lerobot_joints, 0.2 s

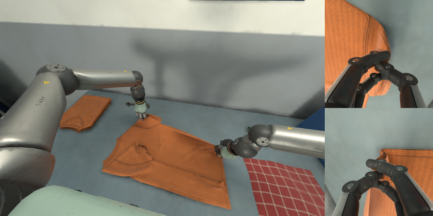R joints 96 53 -123 125 -54 -34 -27, 484 -244 69, 39 1 -92, -92 -1 -39, 0, tips 0 0 142, 23 -13 140, 0 13 149, -23 -9 140. L joints 96 34 -116 80 -66 7 -42, 612 251 90, 5 -1 -100, 100 1 5, 0, tips 0 2 141, 23 11 140, 0 -13 150, -23 11 141. Torso joints 763. Base. Head 12 45. Camera 135 17 692, 69 15 -71, 21 -98 0
{"right_j1.pos": 96.0, "right_j2.pos": 53.2, "right_j3.pos": -123.0, "right_j4.pos": 125.0, "right_j5.pos": -53.5, "right_j6.pos": -33.8, "right_j7.pos": -26.9, "right_grip.pos": 0, "right_thumb_x.pos": 0.0, "right_thumb_y.pos": -0.1, "right_thumb_z.pos": 141.8, "right_index_x.pos": 23.0, "right_index_y.pos": -13.2, "right_index_z.pos": 139.7, "right_middle_x.pos": 0.0, "right_middle_y.pos": 13.2, "right_middle_z.pos": 149.1, "right_ring_x.pos": -23.0, "right_ring_y.pos": -8.9, "right_ring_z.pos": 140.1, "left_j1.pos": 96.2, "left_j2.pos": 34.1, "left_j3.pos": -115.7, "left_j4.pos": 80.3, "left_j5.pos": -66.5, "left_j6.pos": 7.1, "left_j7.pos": -42.3, "left_grip.pos": 0, "left_thumb_x.pos": 0.0, "left_thumb_y.pos": 1.9, "left_thumb_z.pos": 140.7, "left_index_x.pos": 23.0, "left_index_y.pos": 10.7, "left_index_z.pos": 140.0, "left_middle_x.pos": 0.0, "left_middle_y.pos": -12.8, "left_middle_z.pos": 149.7, "left_ring_x.pos": -23.0, "left_ring_y.pos": 11.2, "left_ring_z.pos": 141.1, "t1.pos": 762.9, "forward.pos": 0.0, "left.pos": 0.0, "turn_left.pos": 0.0, "pan.pos": 12.0, "tilt.pos": 44.9}

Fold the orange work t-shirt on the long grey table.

{"right_j1.pos": 96.0, "right_j2.pos": 53.2, "right_j3.pos": -123.0, "right_j4.pos": 125.0, "right_j5.pos": -53.5, "right_j6.pos": -33.8, "right_j7.pos": -26.9, "right_grip.pos": 0, "right_thumb_x.pos": 0.0, "right_thumb_y.pos": 19.0, "right_thumb_z.pos": 128.5, "right_index_x.pos": 23.0, "right_index_y.pos": -13.4, "right_index_z.pos": 139.7, "right_middle_x.pos": 0.0, "right_middle_y.pos": -12.0, "right_middle_z.pos": 137.9, "right_ring_x.pos": -23.0, "right_ring_y.pos": -9.7, "right_ring_z.pos": 139.1, "left_j1.pos": 97.8, "left_j2.pos": 36.9, "left_j3.pos": -114.9, "left_j4.pos": 86.3, "left_j5.pos": -67.5, "left_j6.pos": 5.0, "left_j7.pos": -39.7, "left_grip.pos": 0, "left_thumb_x.pos": 0.0, "left_thumb_y.pos": -15.6, "left_thumb_z.pos": 129.4, "left_index_x.pos": 23.0, "left_index_y.pos": 10.9, "left_index_z.pos": 140.0, "left_middle_x.pos": 0.0, "left_middle_y.pos": 12.7, "left_middle_z.pos": 137.9, "left_ring_x.pos": -23.0, "left_ring_y.pos": 14.6, "left_ring_z.pos": 138.9, "t1.pos": 762.9, "forward.pos": 0.0, "left.pos": 0.0, "turn_left.pos": 0.0, "pan.pos": 12.0, "tilt.pos": 44.9}
